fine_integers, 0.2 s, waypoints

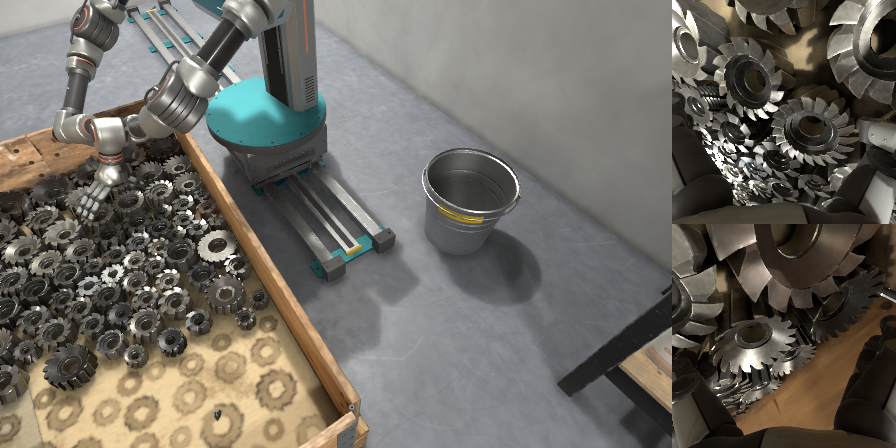R 441 -46 64, -52 2 -85, -69 -60 40, 126, tips 0 -103 124, 23 100 130, 0 98 133, -23 100 130. L 595 49 55, 33 9 -94, -89 -30 -34, 126, tips 0 103 125, 23 -102 129, 0 -102 129, -23 -100 130. Base. Camera 653 1113 960, -42 -48 -77, -74 67 -1
44080,-4594,6425,25276,-12726,-7238,12610,0,-10274,12447,2303,10038,12986,0,9833,13291,-2303,10038,12986,59544,4943,5532,-23148,16711,-3120,12610,0,10265,12451,2303,-10211,12866,0,-10220,12859,-2303,-10025,12995,0,0,0

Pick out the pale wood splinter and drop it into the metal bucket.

43947,-4599,8484,25292,-12621,-7304,12610,0,-10171,12605,2303,10248,12889,0,10296,12789,-2303,10248,12889,59659,4909,7645,-23156,16640,-3152,12610,0,10068,12612,2303,-10303,12831,0,-10285,12810,-2303,-10234,12897,-4,-45,1
